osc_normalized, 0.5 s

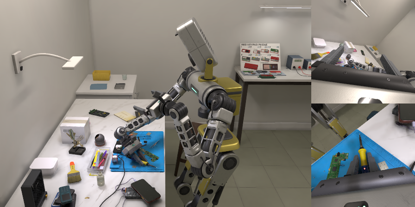R 390 -1 19, -52 57 -64, 73 68 1, 26. L 403 143 456, 50 -87 -7, -79 -48 38, 110. Base. Camera 647 1382 991, -21 -89 -40, -97 23 0

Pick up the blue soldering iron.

[0.003, 0.001, 0.000, -0.004, 0.002, 0.001, 1.00, 0.000, 0.000, 0.000, 0.000, 0.000, 0.000, -1.00, 0.000, 0.000, 0.000]
